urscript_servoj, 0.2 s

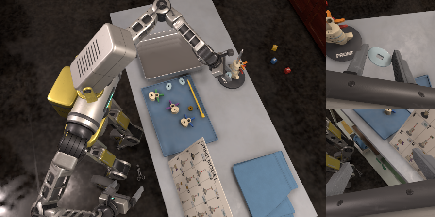R joints -23 54 46 127 -62 93 -75, 283 -286 262, 18 78 -60, 95 3 32, 110. L joints 113 66 -119 102 -117 54 59, 563 375 239, 64 13 -76, 20 -98 0, 43. Torso joints 423. Base. Camera 472 -455 1477, -12 41 -91, 95 30 1
servoj([-0.4048, 0.9417, 0.8025, 2.2109, -1.0782, 1.6293, -1.3079]) # right
rq_move(0) # right
servoj([1.9688, 1.1480, -2.0715, 1.7789, -2.0446, 0.9505, 1.0276]) # left
rq_move(154) # left
set_torso([0.423])
set_base([0.000, 0.000, 0.0000])

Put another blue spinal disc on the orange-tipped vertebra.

servoj([-0.4033, 0.9440, 0.8041, 2.2116, -1.0760, 1.6294, -1.3047]) # right
servoj([2.0259, 1.1025, -2.0967, 1.7294, -2.0631, 1.1070, 1.2237]) # left
rq_move(178) # left
set_torso([0.422])
